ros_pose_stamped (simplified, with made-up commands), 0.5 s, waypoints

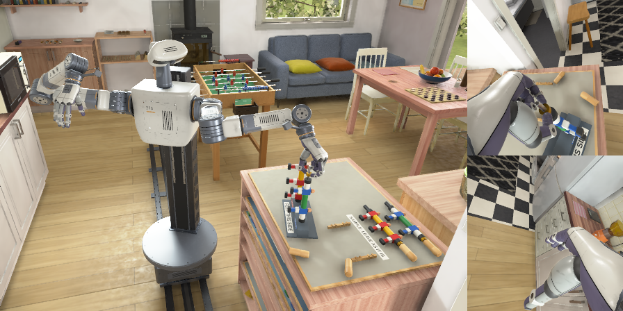R 360 -270 355, 0 0 -100, 100 0 0, 96, tips 15 -12 123, 21 106 124, 4 106 125, -13 107 122, -28 104 102. L 439 675 259, 20 -13 -97, -55 -83 -1, 7, tips 18 -29 106, 18 -59 108, 7 -44 68, -10 -41 60, -21 -40 55. Base. Camera 1519 592 932, -86 -15 -49, -19 98 2
right_pose: {position: {x: 0.3598, y: -0.2699, z: 0.3553}, orientation: {x: -0.707, y: -0.707, z: 0.000, w: 0.000}}
right_gripper: {position: 0.0960}
right_thumb: {thumb_x: 0.0149, thumb_y: -0.0120, thumb_z: 0.1231}
right_index: {index_x: 0.0211, index_y: 0.1057, index_z: 0.1242}
right_middle: {middle_x: 0.0039, middle_y: 0.1063, middle_z: 0.1253}
right_ring: {ring_x: -0.0125, ring_y: 0.1067, ring_z: 0.1216}
right_little: {little_x: -0.0281, little_y: 0.1044, little_z: 0.1022}
left_pose: {position: {x: 0.4390, y: 0.6753, z: 0.2591}, orientation: {x: 0.950, y: -0.288, z: 0.116, w: 0.032}}
left_gripper: {position: 0.0073}
left_thumb: {thumb_x: 0.0178, thumb_y: -0.0293, thumb_z: 0.1063}
left_index: {index_x: 0.0181, index_y: -0.0592, index_z: 0.1081}
left_middle: {middle_x: 0.0065, middle_y: -0.0440, middle_z: 0.0675}
left_ring: {ring_x: -0.0096, ring_y: -0.0414, ring_z: 0.0596}
left_little: {little_x: -0.0215, little_y: -0.0402, little_z: 0.0546}
base: {forward: 0.0000, left: 0.0000, turn_left: 0.000}

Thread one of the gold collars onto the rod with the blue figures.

right_pose: {position: {x: 0.3598, y: -0.2698, z: 0.3554}, orientation: {x: -0.707, y: -0.707, z: 0.000, w: 0.000}}
left_pose: {position: {x: 0.4390, y: 0.6747, z: 0.2420}, orientation: {x: 0.950, y: -0.288, z: 0.116, w: 0.032}}
left_gripper: {position: 0.0115}
left_thumb: {thumb_x: 0.0173, thumb_y: -0.0260, thumb_z: 0.1075}
left_index: {index_x: 0.0171, index_y: -0.0631, index_z: 0.1081}
left_middle: {middle_x: 0.0065, middle_y: -0.0441, middle_z: 0.0677}
left_ring: {ring_x: -0.0096, ring_y: -0.0414, ring_z: 0.0589}
left_little: {little_x: -0.0212, little_y: -0.0402, little_z: 0.0548}
base: {forward: 0.0001, left: 0.0000, turn_left: 0.000}
